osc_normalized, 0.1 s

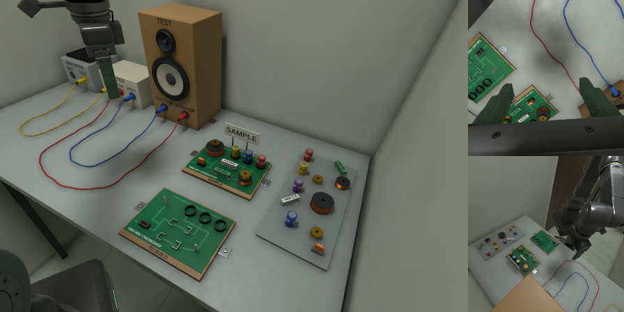R 280 389 1057, 0 0 -100, 5 100 0, 85. Base. Camera 243 -175 1310, 40 64 -66, 87 -50 5

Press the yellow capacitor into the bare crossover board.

[0.139, -0.073, -0.051, 0.001, 0.003, -0.043, -0.01, 0.000, 0.000, 0.000]
